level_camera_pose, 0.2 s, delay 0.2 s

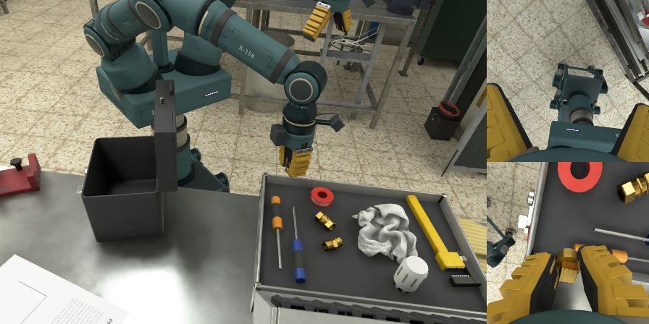R 146 492 581, 2 100 -7, 34 -7 -94, 19. L 225 290 843, 0 100 0, -77 0 -64, 87. Camera 1537, 5 64 76, 100 -7 0
R536623395502600493534493406019 L556572461500600500423500436087

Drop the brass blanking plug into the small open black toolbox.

R535620396502600493534493406006 L556573461500600500423500436087
